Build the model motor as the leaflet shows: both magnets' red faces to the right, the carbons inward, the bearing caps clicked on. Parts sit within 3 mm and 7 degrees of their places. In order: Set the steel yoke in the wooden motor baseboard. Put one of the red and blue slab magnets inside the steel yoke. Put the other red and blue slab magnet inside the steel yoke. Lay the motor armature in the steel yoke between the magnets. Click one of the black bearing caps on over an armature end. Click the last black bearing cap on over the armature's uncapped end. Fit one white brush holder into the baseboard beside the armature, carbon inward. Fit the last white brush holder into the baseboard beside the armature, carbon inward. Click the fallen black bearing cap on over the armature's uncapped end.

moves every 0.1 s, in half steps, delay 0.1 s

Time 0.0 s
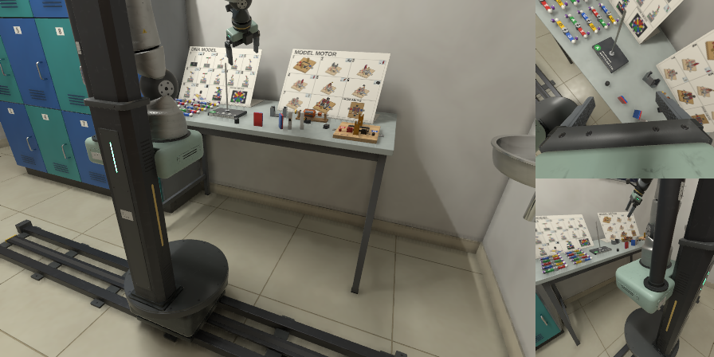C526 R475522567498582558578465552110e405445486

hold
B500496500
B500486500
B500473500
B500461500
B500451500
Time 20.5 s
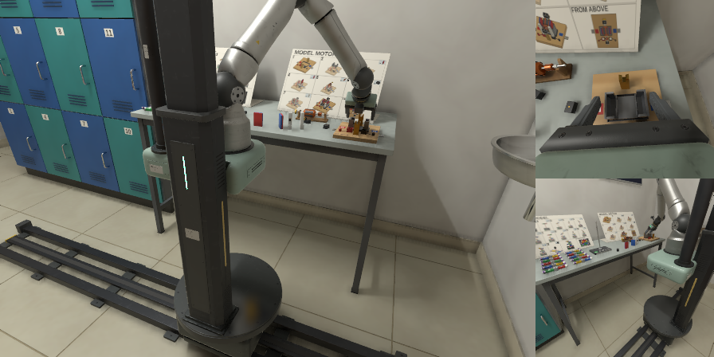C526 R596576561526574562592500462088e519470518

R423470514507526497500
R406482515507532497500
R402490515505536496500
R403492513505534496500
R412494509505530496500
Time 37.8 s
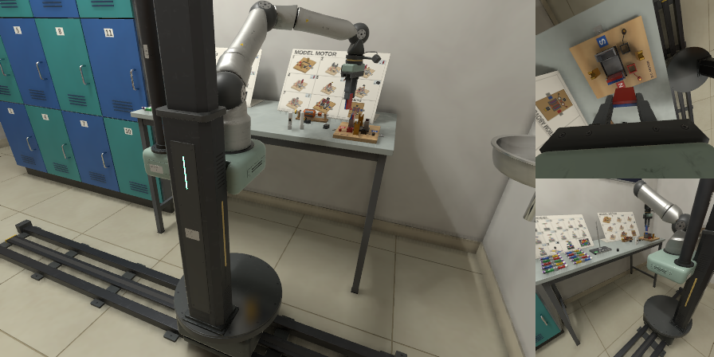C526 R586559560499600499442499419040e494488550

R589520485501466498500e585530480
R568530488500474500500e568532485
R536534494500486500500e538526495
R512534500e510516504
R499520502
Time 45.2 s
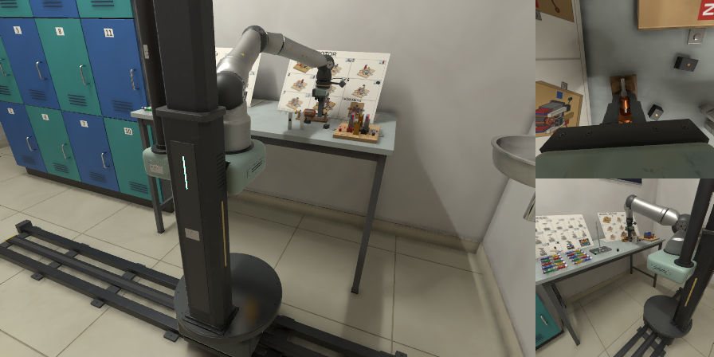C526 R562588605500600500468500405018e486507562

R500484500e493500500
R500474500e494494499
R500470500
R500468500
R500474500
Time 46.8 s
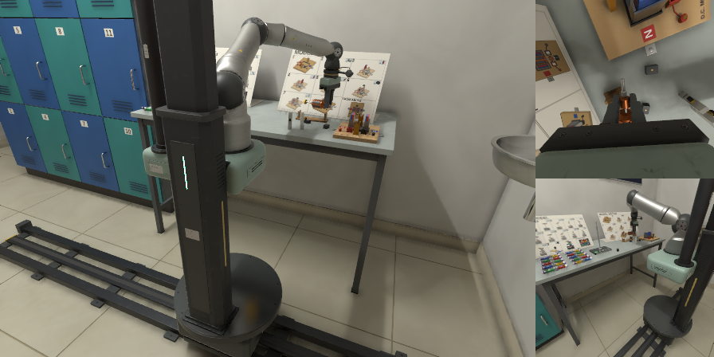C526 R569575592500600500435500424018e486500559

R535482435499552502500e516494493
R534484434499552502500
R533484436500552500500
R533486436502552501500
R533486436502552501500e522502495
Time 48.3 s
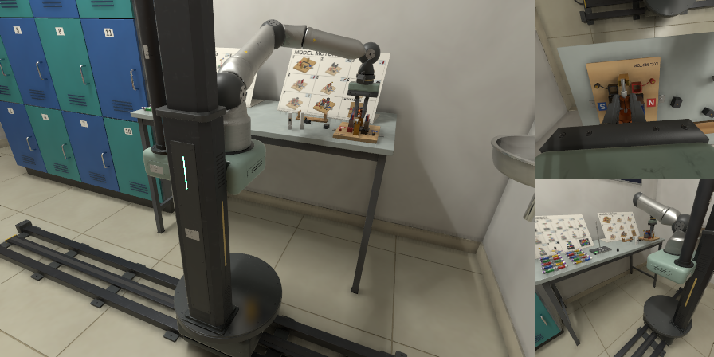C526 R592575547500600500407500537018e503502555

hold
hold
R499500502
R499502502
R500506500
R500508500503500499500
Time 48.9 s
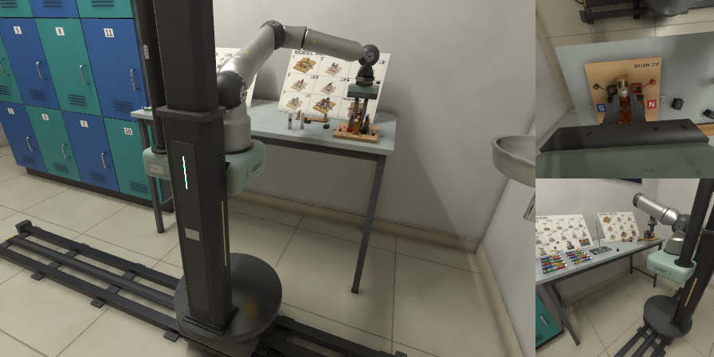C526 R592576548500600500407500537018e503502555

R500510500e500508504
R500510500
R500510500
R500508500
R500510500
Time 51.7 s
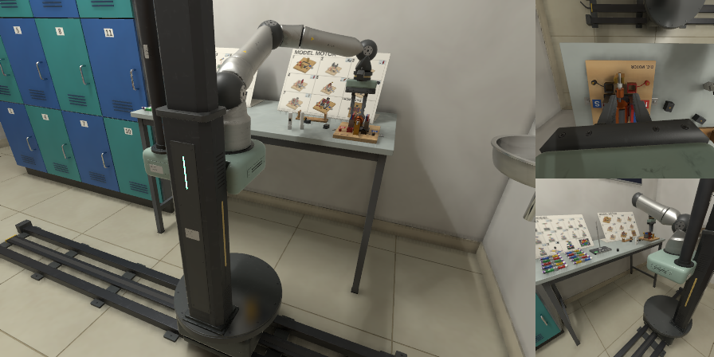C526 R589571550498600492403500524040e500502556

R468494525470458503500e459524521
R468498525469458500500
R470500526469458497500
R472502527470458496500
R472504527472458492500
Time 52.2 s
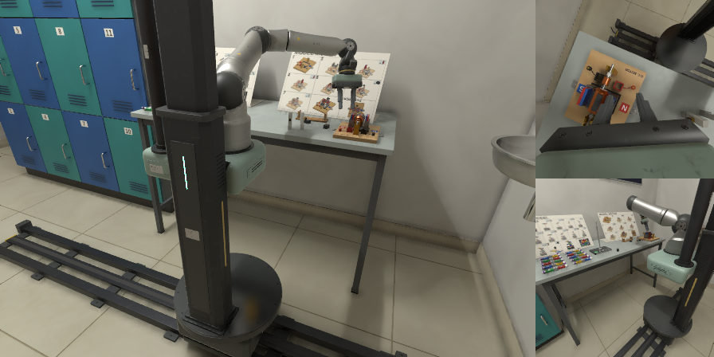C526 R580568557506593463401500484041e487508562

R472506527471458489500e427536519
R473508528472460488500e424544517
R476510532473460486500e423542511
R474512531474458484500e419542506
R475514534477458481500e416548503
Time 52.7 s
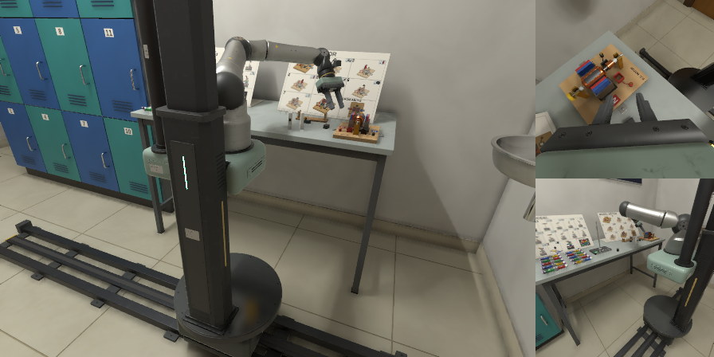C526 R572570565533578447415500447041e468517566

R475522534478460479500
R476532532480460479500
R480544528485468482500
R486552522490476487500
R493550512494488491500
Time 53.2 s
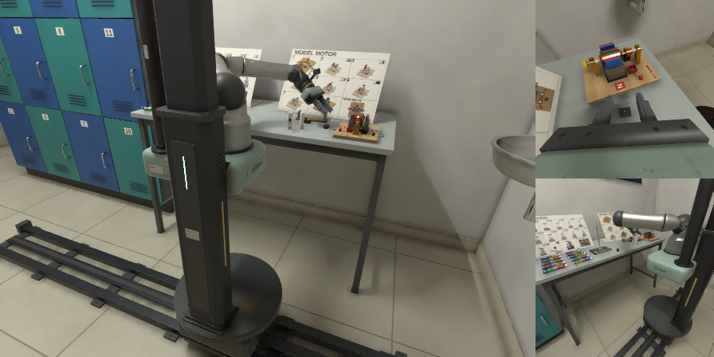C526 R566578574565559452441500420041e446532565

R496536502498496496500e489538498
R500520500e497522501
Re502504501
hold
hold
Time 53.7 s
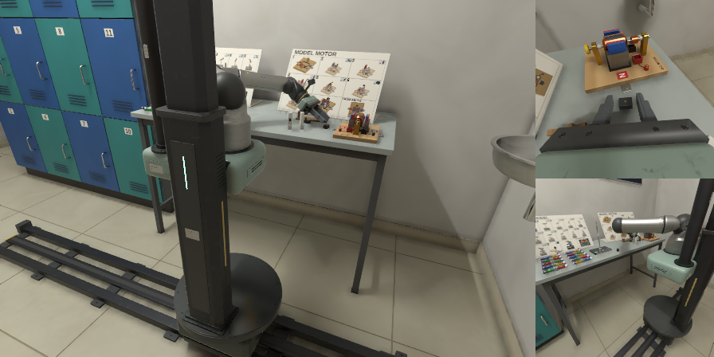C526 R565586575570555454445500416041e442540565

R505510496
R511522493
R511524493
R508518495
R505510496
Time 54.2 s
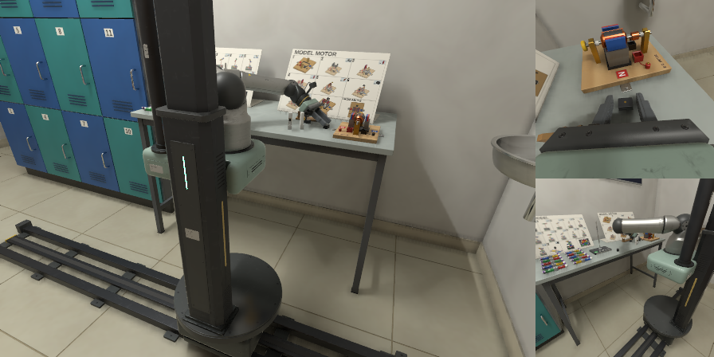C526 R567589574570555454445500416041e444541565

R503506499
R500502500
hold
R500500500500500500460
hold
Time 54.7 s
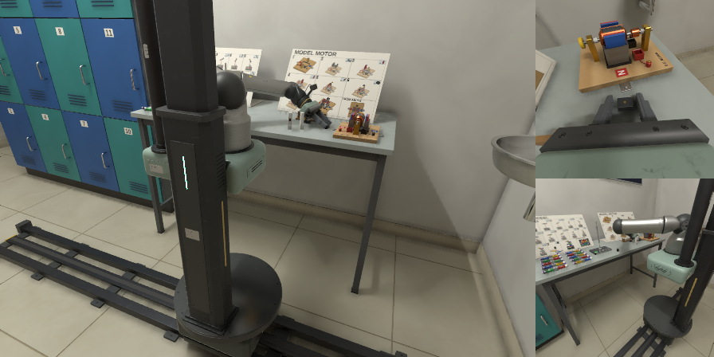C526 R567591574570555454445500416041e444542565

hold
hold
R500498500
R500492500
R500486500
R500478500
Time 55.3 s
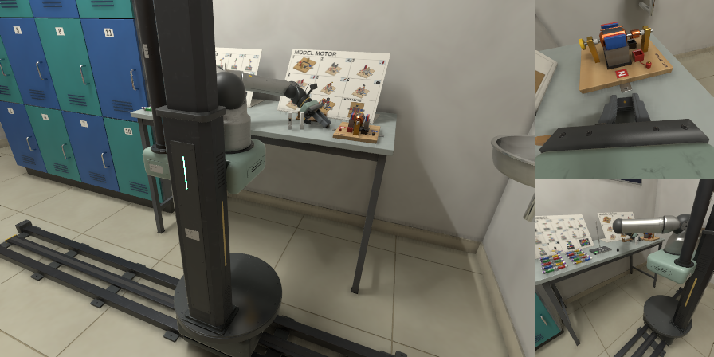C526 R567590574570555454445500416027e444541565

R500470500
R500470500e496490500
R500478500
R500488500
hold
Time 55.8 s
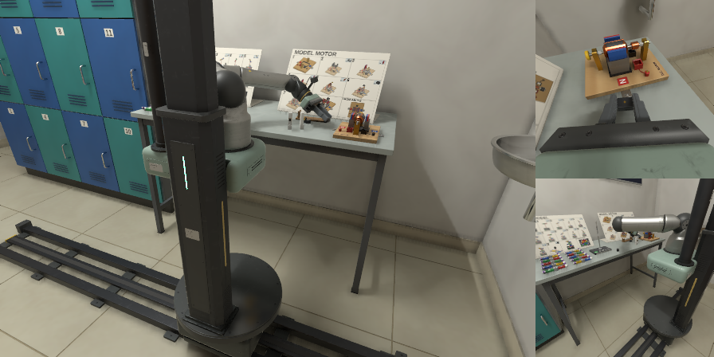C526 R567583574570555454445500416027e444538565

hold
hold
R503478499500496500500
R510454499500490500500
R522444499500474500500
R533446499500460500500e488426488
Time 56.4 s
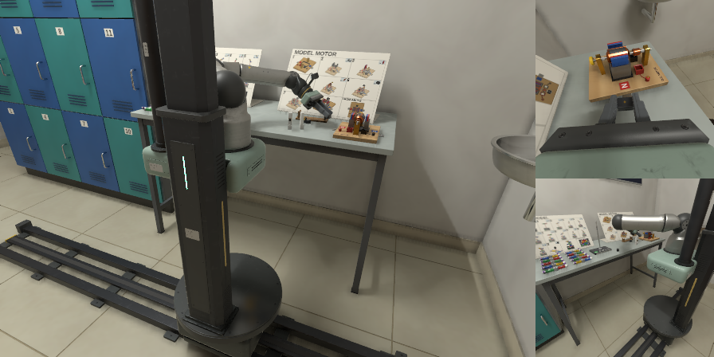C526 R568578574572555457448500414027e443533565

R539456501500452500500e498408485
R541470502500448500500e517388480
R540480499500448500500
R539488498500450500500
R538492500500450500500
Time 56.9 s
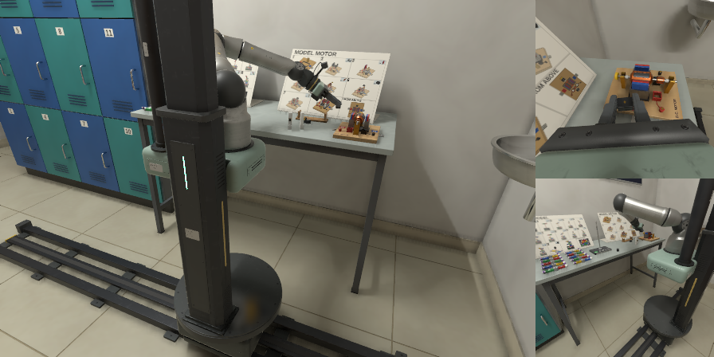C526 R579568574583555492490500400027e447505560

R537492501501448498500e635350421
R536492503503446499500e642378414
R535496505502446501500
R533498504501448503500
R534498502502448501500
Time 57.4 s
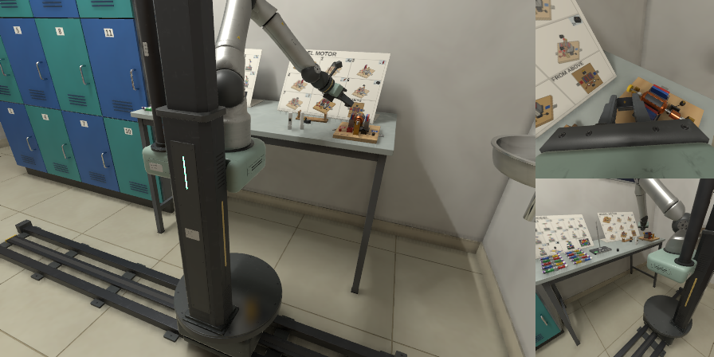C526 R589566574577555532539499408027e481470540

R532500501502446501500
R532504498502446501500
R531506496499448502500
R531510496499450502500
R528518493499456502500
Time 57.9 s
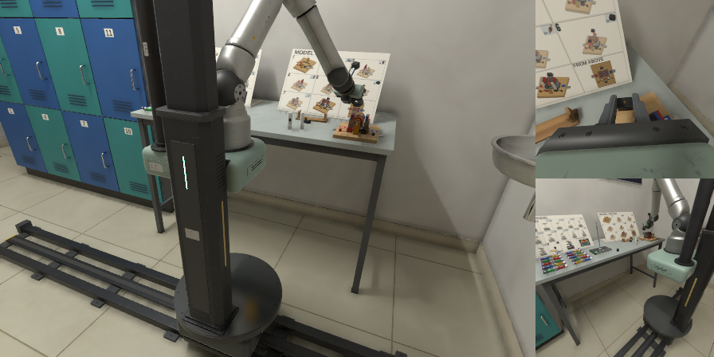C526 R597565574553554566578500438027e510465520

R523526493499464502500
R515530495500476500500
R508528495500488500500
R504518498
hold
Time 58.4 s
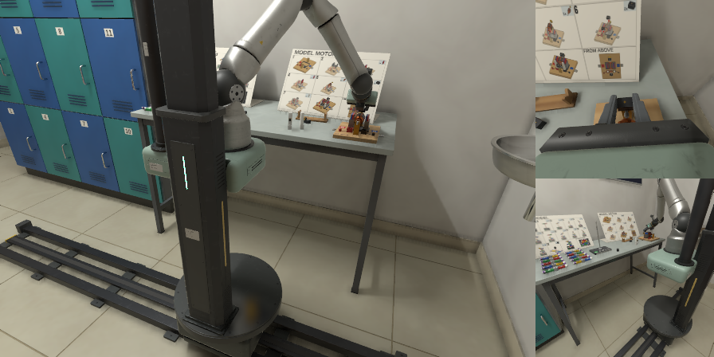C526 R602571573531554578593500463027e524472517

R500500500500500500500
R500500500
hold
R500504500
R500504500
R500506500
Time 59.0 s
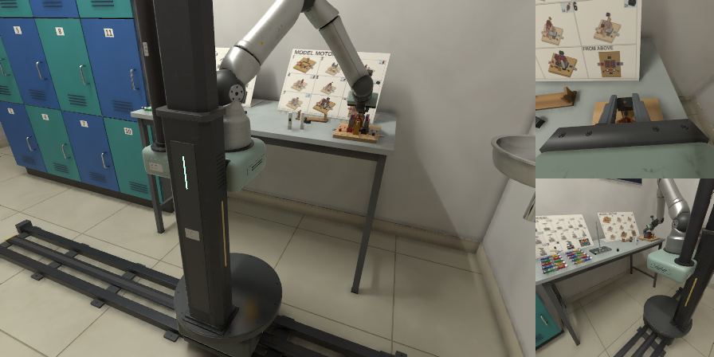C526 R602572573531554578593500463027e524473518

R500506500
R500506500
R500506500
R500508500499498502500
R500510500
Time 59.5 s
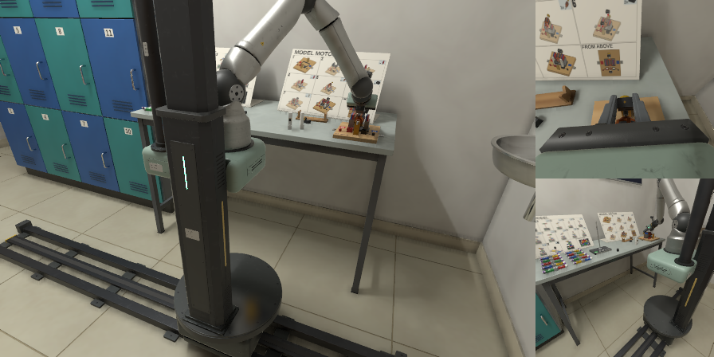C526 R602574573531554578593500463027e525474518

R500512500497500501500
R500516500
R498520499496500502500
R500522500
hold
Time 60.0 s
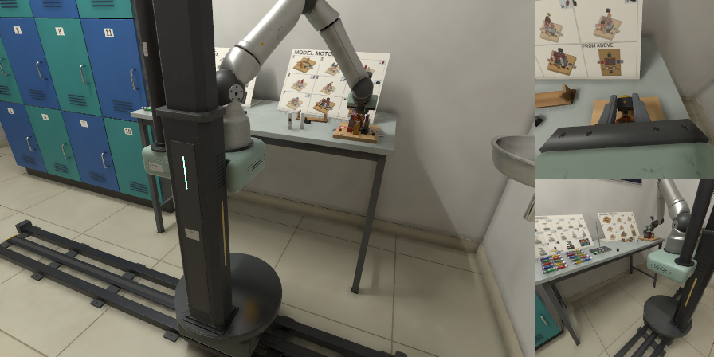C526 R602574573530555578593500464027e525474518

hold
R500514500
R500506500499502502500
R500502500
R500500500500500500510
R500500500500500500508
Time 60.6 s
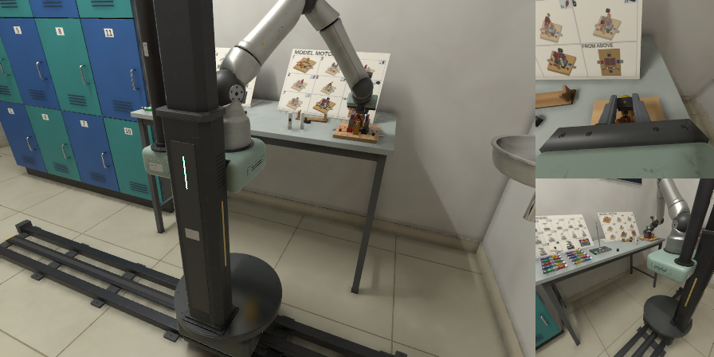C526 R602574573530555578593500464027e525474518

hold
hold
hold
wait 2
R494480501500502500500
R485462505497504501506
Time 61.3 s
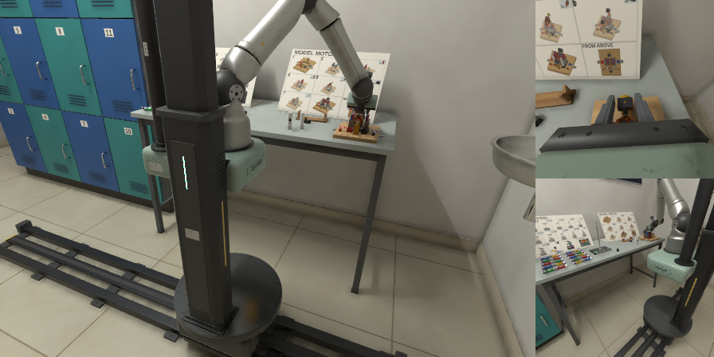C526 R602574573530555578593500464035e525474518

R457464516493510503500
R431480528491516504500
R414496534490520505500
R412508533489522507500
R412516533487522506500
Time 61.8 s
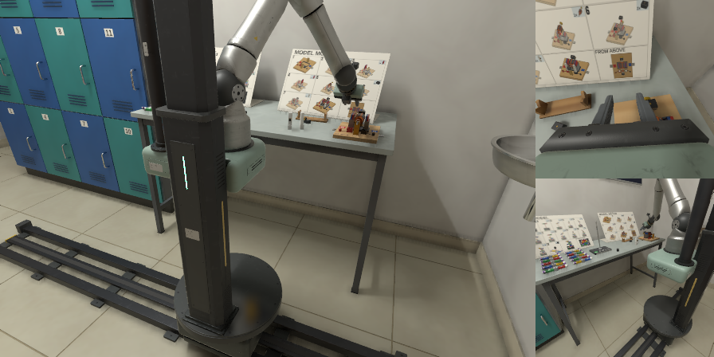C526 R588567578537560571588501453041e510464518

R412520533487522506500
R412526533489522507500
R413528531490522508500
R413532531490520508500
R418536530490520508500
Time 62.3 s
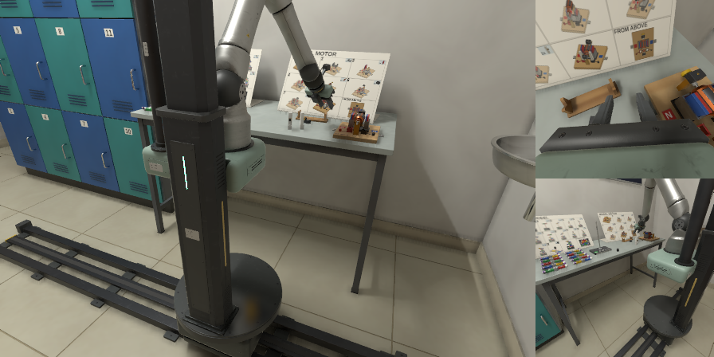C526 R564573587546570555576500436041e490461526

R432540526491516506500
R445542520495512504500
R467538512498508503500
R484530507499504502500
R497518501
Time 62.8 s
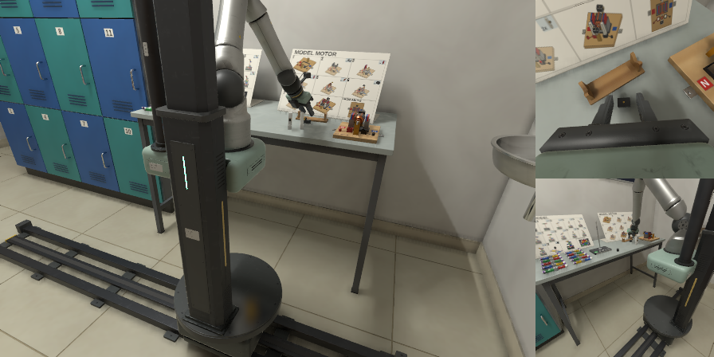C526 R546584594548576544567500426041e473467538

R497506501
hold
R500500500
R502502501
R503510502
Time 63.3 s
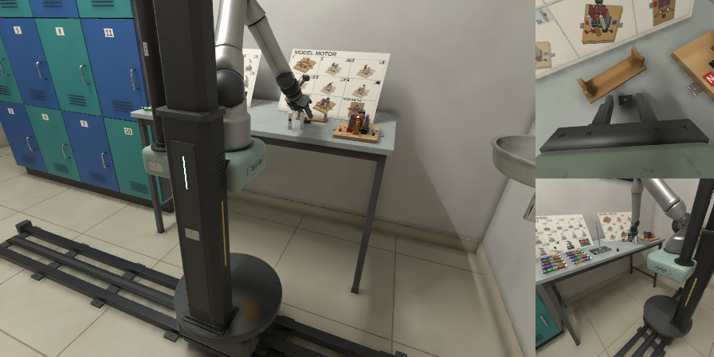C526 R546586594549576544567500425041e472469539

R506520506
R507522507
R507518504
R503512502
hold
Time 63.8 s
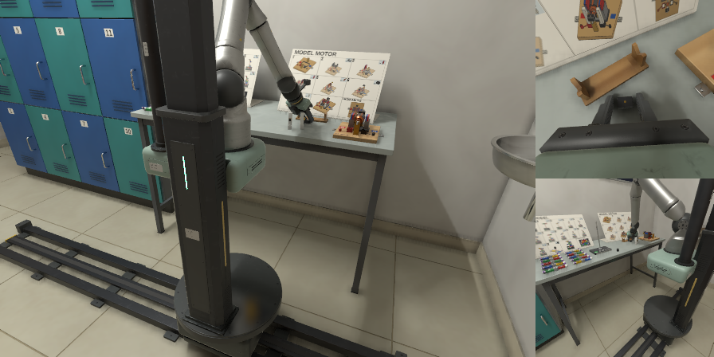C526 R547591595549576544567500425041e473473543

R500502500
R500500500500500500460
hold
R500500500
hold
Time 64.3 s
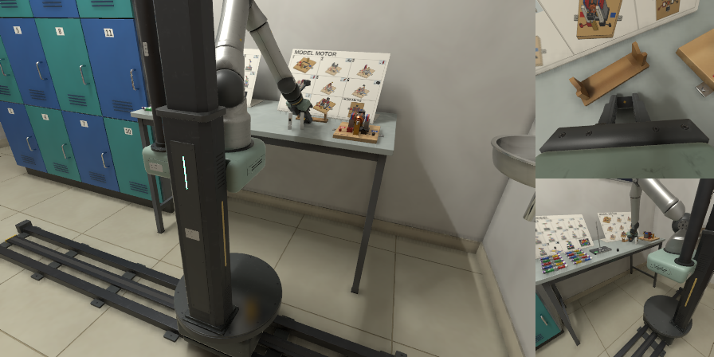C526 R547591595549576544567500425027e473473543

hold
R500494500
R500486500
R501476498
R500470500
R500470500
R500476500
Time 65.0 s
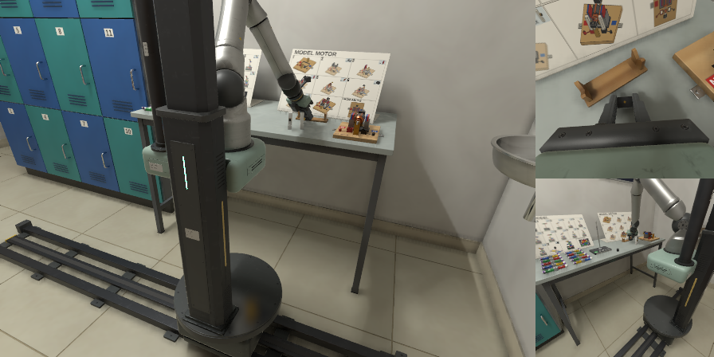C526 R547587595548576544567500426027e473470540

R500488500
R500496500
hold
hold
R508482491500496500500
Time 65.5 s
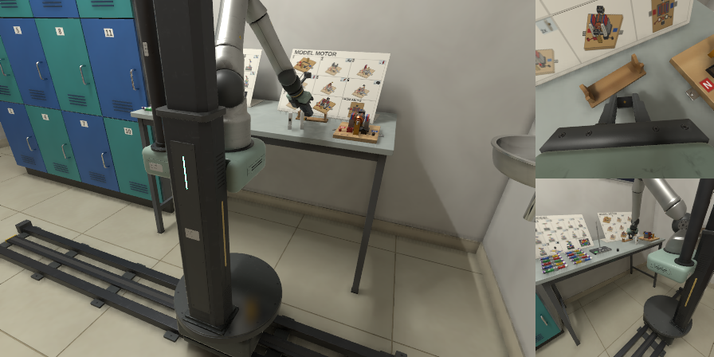C526 R547583595549576544567500425027e473468538

R518462478500494500500
R535458458500490500500
R550464442500484500500e581456421
R560472429501482503500e595462410
R563476424501480503500e585472416
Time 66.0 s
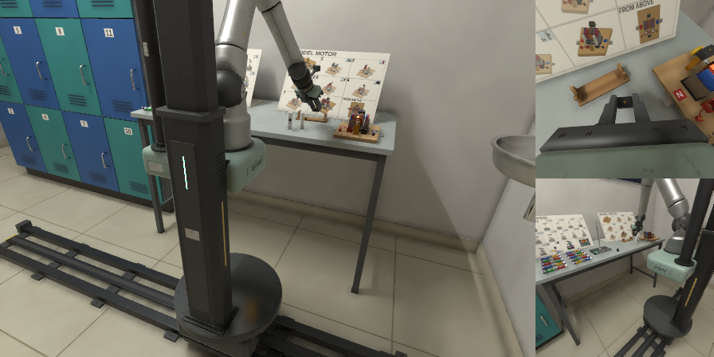C526 R557574584544576548574500432027e484459525

R562484426500480500500e575482424
R563488424500480500500e569490430
R564492422500480500500
R564492422500480500500
R564494422500480500500
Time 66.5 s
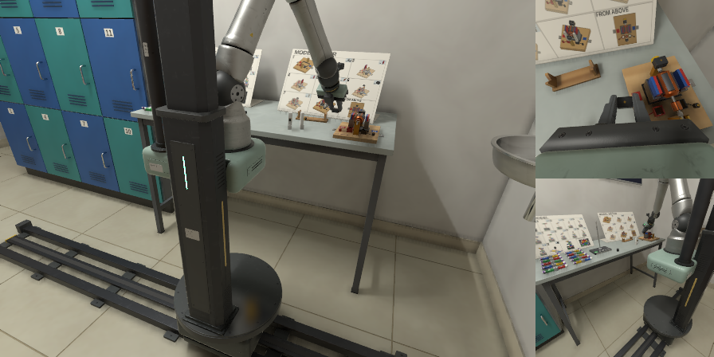C526 R574570563534576556585500447027e504455505

R562496423499480502500
R555500430499482502500
R547504439500486500500
R531512461500490500500
R517518480
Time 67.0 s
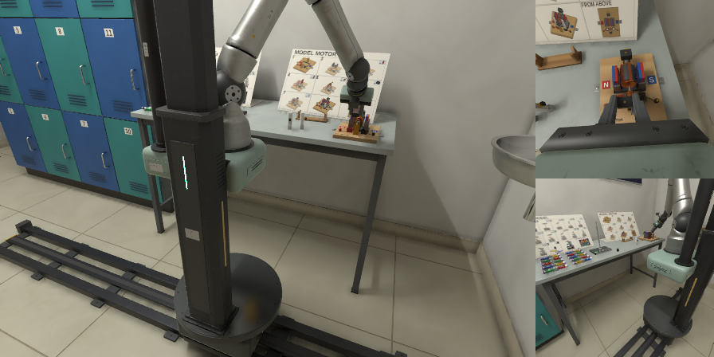C526 R589570544524576560592501462027e515457498

R506512494
R501504498
hold
hold
R500502500
R502504501499498497500
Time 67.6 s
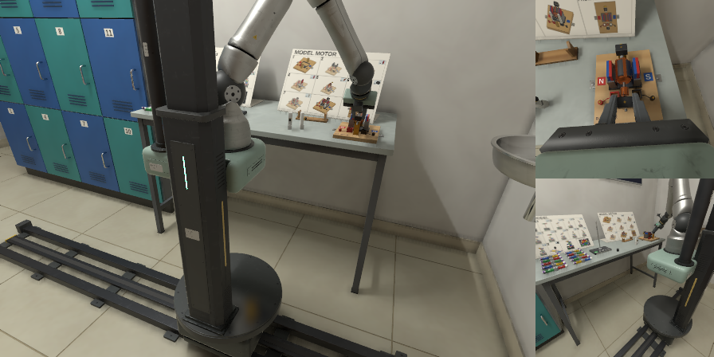C526 R590572543523576561593501463027e518459498

R502506501
R500508500500500500500
R500508500
R500506500
R500506500
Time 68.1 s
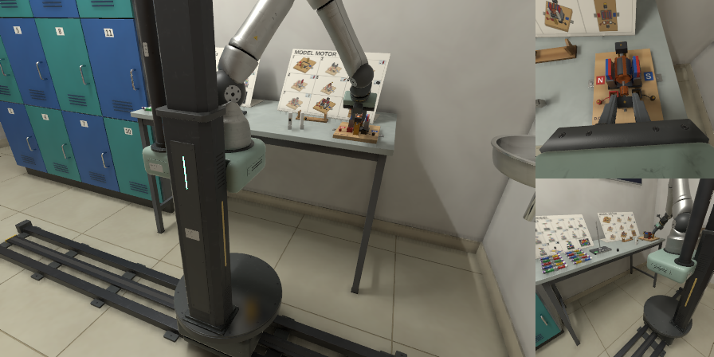C526 R590574543524576561593500464027e519460498

R500510500
R500514500497500501500
R500516500
R500520500496500502500
R500524500
